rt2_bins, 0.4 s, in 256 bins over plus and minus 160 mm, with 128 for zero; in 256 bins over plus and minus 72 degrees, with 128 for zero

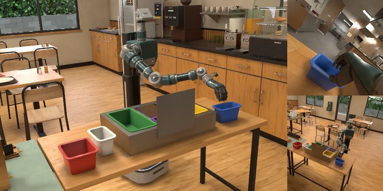R 809 -35 134, 39 -8 -92, 89 -20 40, 28, tips 15 26 124, 21 69 125, 4 69 125, -12 69 121, -27 71 109. Base. Camera 1756 -1639 756, -69 66 -31, 70 71 -4

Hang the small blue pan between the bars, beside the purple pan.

0 126 133 104 128 129 129 182 128 128 128 128 128 128 128 128 128 128 128 128 128 128 128 128 128 128
